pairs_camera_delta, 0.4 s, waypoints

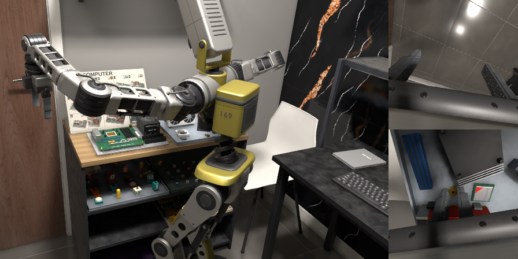R 143 -42 1976, -7 91 42, -74 23 -63, 15. L -497 -68 1187, -7 91 42, 61 37 -70, 110. Base. Camera 798, 7 -91 -41

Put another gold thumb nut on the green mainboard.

R: position x=+1 y=-8 z=-4 rotation rx=-0.3 ry=+0.7 rz=+0.1 grip=-5 | L: position x=+0 y=+0 z=+0 | base forward=+0 left=+0 turn_left=+0.0
